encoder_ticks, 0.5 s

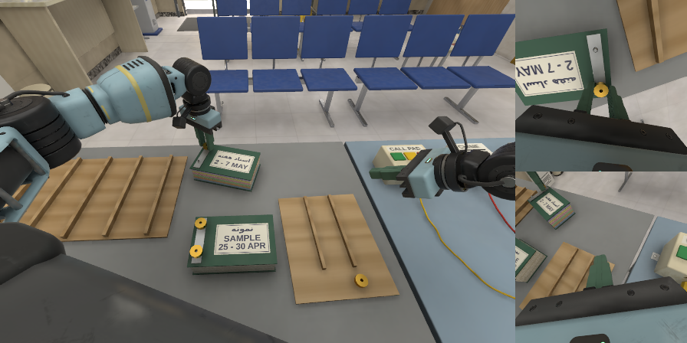R joints 115 52 -97 105 -87 35 -9, 581 -138 142, 39 63 -67, 85 -52 2, 0. L joints 108 40 -84 69 83 -89 -168, 618 328 77, 0 1 -100, 28 96 1, 25. Torso joints 404. Base. Head 18 48. Camera 190 24 507, 64 20 -74, 31 -95 0
3362,2636,941,3241,1053,2443,1947,0,3281,2507,1094,2830,2997,1039,132,25,404,0,0,2048,2251,2595

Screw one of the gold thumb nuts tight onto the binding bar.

3364,2606,933,3245,1008,2434,2006,0,3290,2506,1080,2827,3007,1045,264,46,403,0,0,2048,2251,2595
